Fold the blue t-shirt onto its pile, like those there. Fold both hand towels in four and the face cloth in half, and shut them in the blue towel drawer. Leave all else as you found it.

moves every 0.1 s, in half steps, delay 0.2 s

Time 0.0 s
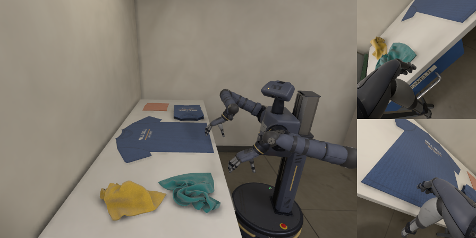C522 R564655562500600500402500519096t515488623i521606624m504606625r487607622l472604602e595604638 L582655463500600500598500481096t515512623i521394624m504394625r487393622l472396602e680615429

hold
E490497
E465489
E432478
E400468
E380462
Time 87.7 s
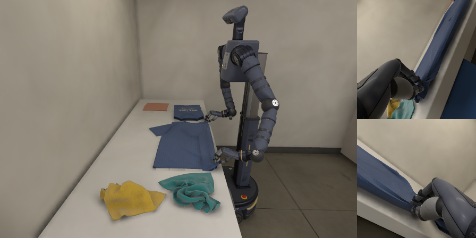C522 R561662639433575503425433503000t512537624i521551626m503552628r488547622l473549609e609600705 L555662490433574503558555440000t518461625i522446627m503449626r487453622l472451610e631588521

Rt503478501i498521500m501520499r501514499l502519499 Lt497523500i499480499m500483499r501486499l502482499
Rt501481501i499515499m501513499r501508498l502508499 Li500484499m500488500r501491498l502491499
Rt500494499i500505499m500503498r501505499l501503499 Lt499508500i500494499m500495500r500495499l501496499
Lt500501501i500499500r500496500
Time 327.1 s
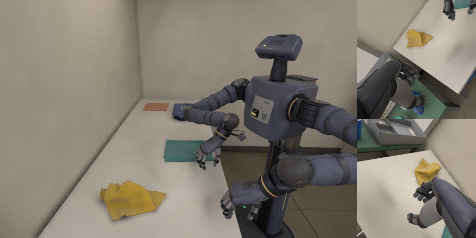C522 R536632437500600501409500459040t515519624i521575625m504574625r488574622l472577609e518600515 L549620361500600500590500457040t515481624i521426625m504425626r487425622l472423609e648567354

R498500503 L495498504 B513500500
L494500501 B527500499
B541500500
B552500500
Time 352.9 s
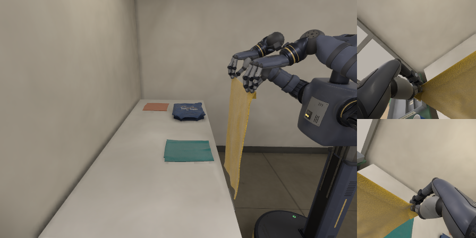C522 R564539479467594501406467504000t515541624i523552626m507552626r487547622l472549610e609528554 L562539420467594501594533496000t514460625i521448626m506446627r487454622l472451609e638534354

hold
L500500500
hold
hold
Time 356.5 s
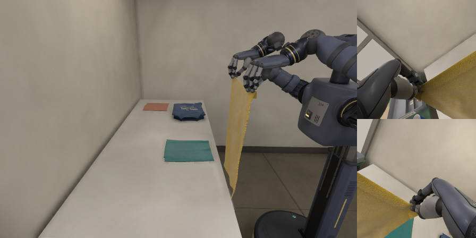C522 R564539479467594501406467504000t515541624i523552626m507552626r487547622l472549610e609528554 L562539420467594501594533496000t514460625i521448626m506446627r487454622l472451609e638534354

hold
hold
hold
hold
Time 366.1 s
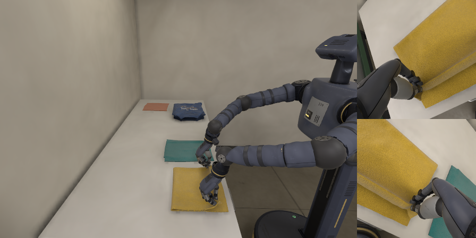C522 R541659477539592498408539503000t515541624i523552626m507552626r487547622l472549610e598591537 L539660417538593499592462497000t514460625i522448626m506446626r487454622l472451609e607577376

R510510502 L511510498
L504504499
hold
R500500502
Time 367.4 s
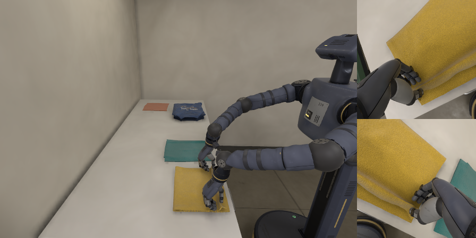C522 R544663477543590499410543503027t515526624i521568625m504568625r487565622l472569610e598592536 L542663417543590499590457497027t515473624i521432626m504432625r487435622l472433610e607578376

Ri500498501m500499500
Rm500499500
Li500501501
Lm500500501
Lt500499500i500501500
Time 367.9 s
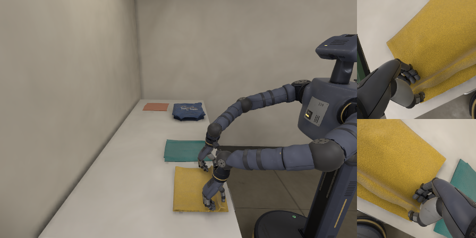C522 R544663477543590499410543503028t515525624i521568625m504568625r488568622l473571609e598592536 L542663417543590499590457497029t515476624i521431625m504431625r488432622l473430609e607578376

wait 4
L500500500
hold
hold
Lm499500499
hold
hold
Lm500499500
hold
hold
R498486500t500494500i500506500m500506500r500506500l500506500 L498486500t500506500i500493500m501493500r500494500l500493500
R496472499 L496472499m501491500
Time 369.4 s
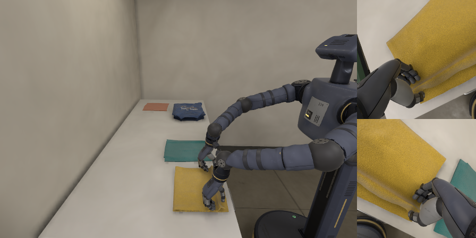C522 R544663477543590499410543503028t515525624i521568625m504568625r488568622l473571609e598592536 L542663417543590499590457497028t515475624i521432625m503432625r488432622l473430609e606578376

R496464499 L496464501i500495500m500494500r500495500l500495500
R498464502 L496464501500500502500m500499500e498474498
R498460502500500508500 L496460499500500508500e509470484
R500456500501500516500e496470530 L500454500501500516500
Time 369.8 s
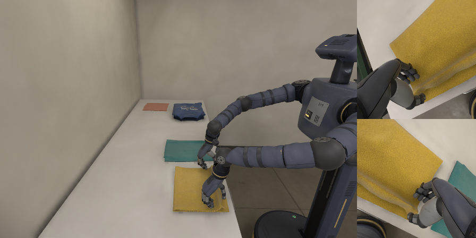C522 R543657477543590499410543503040t515520624i521574625m504574625r488574622l473577609e597589537 L542657417543590499590457497040t515480624i521426625m504424625r488426622l472423609e607575375

R502454500500500520500 L504452501500500520500
R502450498500500520500 L504452501500500520500
R502452500500500520500 L502452500500500520500
R502458500500500520500 L500456500500500518500
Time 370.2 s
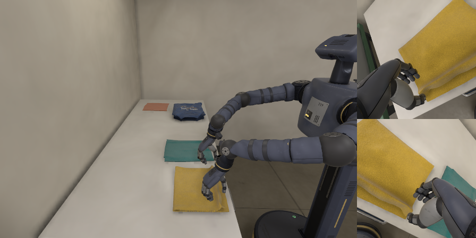C522 R542648477532595499405532503040t515519624i521574625m504574625r488574622l473577609e597583543 L541648417532595499595468497040t515481624i521426625m504425625r488425622l472423609e611569369

R502474500 L500474500500500512500
R500490500501500504500 L500492500
hold
L500500500
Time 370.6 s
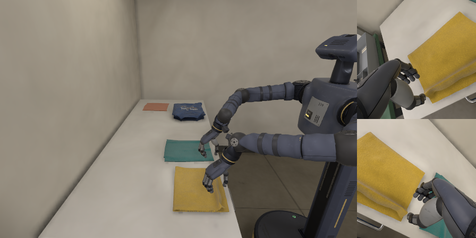C522 R542640477521598499402521504040t515519624i521574625m504574625r488574622l473577609e597581547 L541641417520598499598479497040t515481624i521426625m504425625r488425622l472423609e613566365

hold
R502500500 Lt500503500i500497500m500498500r500497500l500497500
L512500502501500504500
L521502506502500511500i500498500
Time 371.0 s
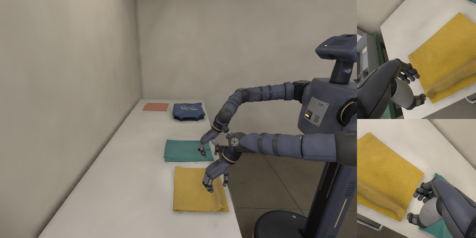C522 R542640477521598499402521504040t515519624i521574625m504574625r488574622l473577609e597581547 L541641417521598499598479497040t515481624i521426625m504425625r488425622l472423609e614566365

L529504510504500513500
L532504512503500515500e521502478
L538508516503500517500e523502476
L539510518502500519500e521510478
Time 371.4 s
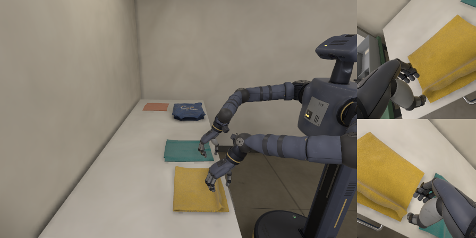C522 R542640477521598499402521504040t515519624i521574625m504574625r488574622l473577609e597581547 L545641419513599500599487497045t515483624i521423625m504423625r488423622l472420609e618567361

Re500502500 L543514521502500521500e522518480
L547516521504500523500e522524482
L550520524503500525500
L552522527505500527500
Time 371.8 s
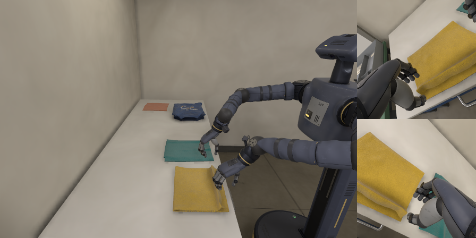C522 R542640477521598499402521504040t515519624i521574625m504574625r488574622l473577609e597581547 L553644423498600502600502496045t515483624i521423625m504423625r488423622l472420609e622570356

L559530532504500529500
L564538537504502533500
L565546541505502536500
L565552543507502536500e502578521
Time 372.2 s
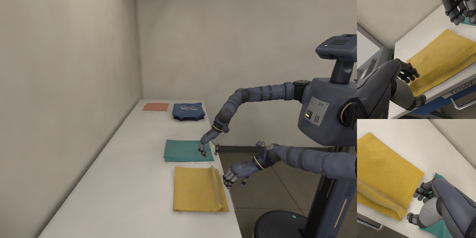C522 R542640477521598499402521504040t515519624i521574625m504574625r488574622l473577609e597581547 L565649429477597505597523497045t515483624i521423625m504423625r488423622l472420609e626581354

L559556544505502536500
L551558543506502534500
L541560541506502532500
L531558539504504529500e501574547
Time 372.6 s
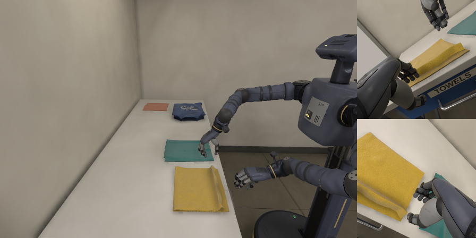C522 R542640477521598499402521504040t515519624i521574625m504574625r488574622l473577609e597581547 L575658437455589509589545497045t515483624i521423625m504423625r488423622l472420609e626594358

L526556536505504527500e500566551
L520556533505504527500e504562550
L517554530504504523500e507556546
L512548523503502517500e506548542
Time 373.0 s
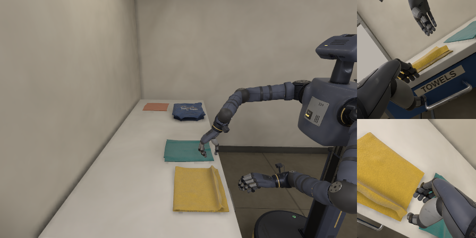C522 R542640477521598499402521504040t515519624i521574625m504574625r488574622l473577609e597581547 L583671447435575514575566498045t515483624i521423625m504423625r488423622l472420609e627614371

L507542516502500513500e506536534
L502536511500500510500
L496532507500500508500
L495530507501500506500
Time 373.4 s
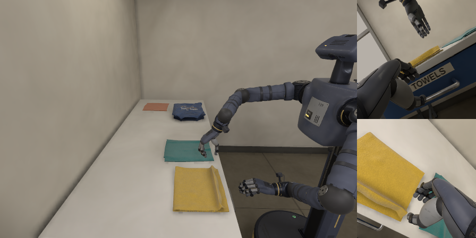C522 R542640477521598499402521504040t515519624i521574625m504574625r488574622l473577609e597581547 L584681451426566516566575498045t515483624i521423625m504423625r488423622l472420609e629622378

L491526504501500504500
L489522504499500504500
L487518502
L487516504500500502500
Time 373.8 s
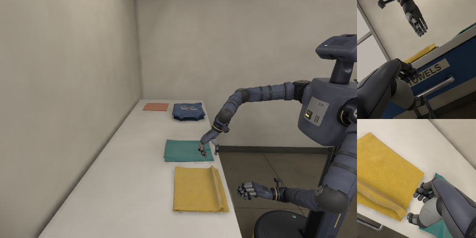C522 R542640477521598499402521504040t515519624i521574625m504574625r488574622l473577609e597581547 L583687452423562517563578498045t515483624i521423625m504423625r488423622l472420609e630626383

L487514502
L489512502
L494506501
hold
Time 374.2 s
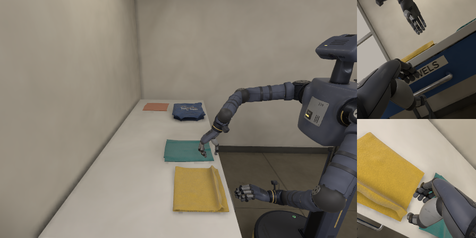C522 R542640477521598499402521504040t515519624i521574625m504574625r488574622l473577609e597581547 L580690453422561517562579498045t515483624i521423625m504423625r488423622l472420609e630628385

hold
L492506500t500495500i500505500m500504500r500505500l500506500
L483514503
L479516504t500495500m500504500r500505500l500505500e492502519
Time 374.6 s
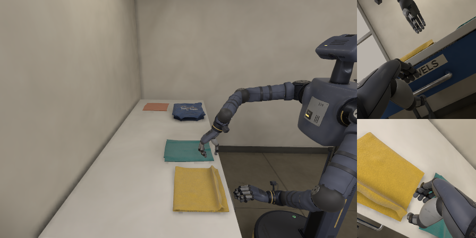C522 R542640477521598499402521504040t515519624i521574625m504574625r488574622l473577609e597581547 L579691453423561517562579498045t515483624i521423625m504423625r488423622l472421609e630628386

L479516504t500501500i500499500m500499500r500503500l500502500e490502518
L479514504t501491499i500504500m500502500
L481516504t500499500i500502500
L481516504t500491499i500505499
